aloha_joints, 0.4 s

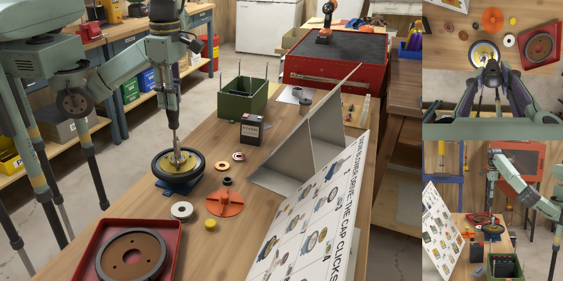R joints -30 115 59 93 60 115 -67, 618 -172 280, 1 -2 -100, -17 -98 1, 31. Torso joints 610. Base. Camera 856 -794 570, -20 83 -53, 98 22 -2
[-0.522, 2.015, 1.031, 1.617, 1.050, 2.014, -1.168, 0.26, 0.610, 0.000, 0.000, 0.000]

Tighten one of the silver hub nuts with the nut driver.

[-0.510, 2.010, 1.044, 1.606, 1.038, 2.020, -0.209, 0.18, 0.610, 0.000, 0.000, 0.000]
